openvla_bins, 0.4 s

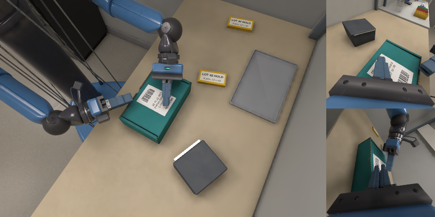R -115 -33 646, 90 -34 29, 23 -20 -95, 6. L 10 -21 642, -6 99 16, -99 -7 11, 0. Base. Camera 679, -7 -38 -92

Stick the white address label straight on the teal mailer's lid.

80 114 116 128 128 128 118 104 114 132 128 128 128 0 128 128 128
